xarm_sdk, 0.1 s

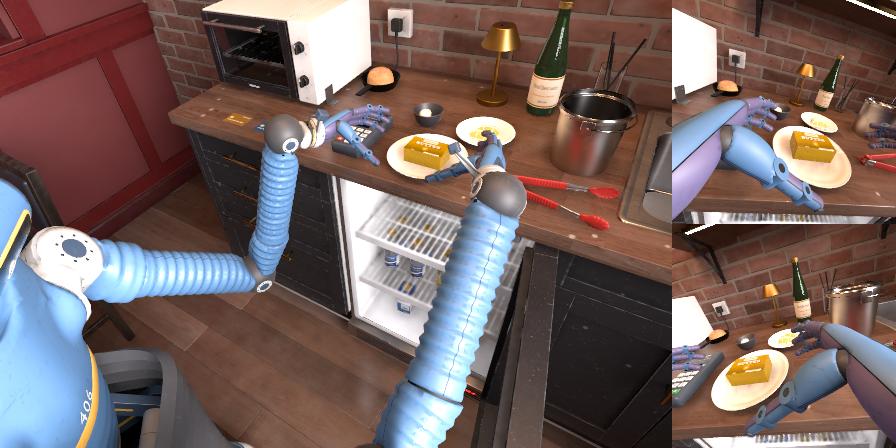R 894 313 995, -31 81 -49, 89 43 15, 116, tips 15 -27 139, 26 143 127, 5 133 141, -11 112 137. L 770 442 995, 82 -31 -49, -44 -88 -16, 116, tips 15 27 139, 25 -143 127, 5 -133 141, -11 -112 137. Camera 552 -397 1533, 8 73 -67, 98 -19 -9
right.set_servo_cartesian([893.9, 312.9, 994.9, 162.8, -58.9, 130.5])
right.set_gripper_position(850)
right.move_thumb(15.0, -27.1, 138.6)
right.move_index(25.5, 142.6, 127.3)
right.move_middle(5.4, 132.9, 140.5)
right.move_ring(-10.5, 111.5, 137.5)
left.set_servo_cartesian([770.4, 442.4, 994.8, -161.5, -59.0, -42.3])
left.set_gripper_position(850)
left.move_thumb(15.1, 27.1, 138.6)
left.move_index(25.3, -143.0, 127.3)
left.move_middle(5.4, -133.0, 140.5)
left.move_ring(-10.5, -111.5, 137.5)

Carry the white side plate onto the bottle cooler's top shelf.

right.set_servo_cartesian([895.6, 317.6, 993.5, 162.6, -58.6, 131.1])
right.move_thumb(15.0, -27.0, 138.7)
right.move_index(25.2, 142.3, 127.2)
right.move_middle(5.5, 132.1, 140.7)
right.move_ring(-10.6, 111.5, 137.5)
left.set_servo_cartesian([772.2, 442.3, 994.2, -162.4, -58.7, -41.2])
left.move_thumb(15.0, 26.8, 138.8)
left.move_index(25.2, -142.8, 127.7)
left.move_middle(5.3, -133.1, 140.5)
left.move_ring(-10.6, -111.5, 137.5)
